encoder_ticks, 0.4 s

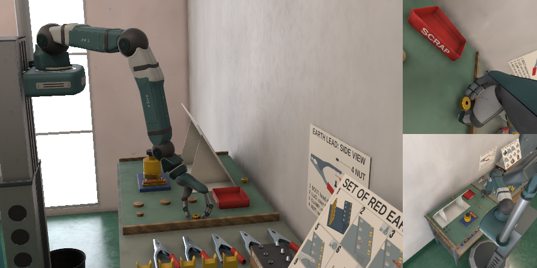R joints 39 85 85 -29 -23, 494 -353 32, -9 -22 -97, 93 -36 -1, 37, tips 15 21 124, 24 73 125, 6 73 125. Torso joints 903. Base. Camera 237 -1801 685, 18 95 -25, 98 -19 -1
2494,3012,3015,1723,1790,37,15,21,124,24,73,125,6,73,125,903,0,0,2048

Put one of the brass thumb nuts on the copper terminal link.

2493,3014,3012,1721,1791,29,15,25,124,24,69,125,6,69,125,903,0,0,2048
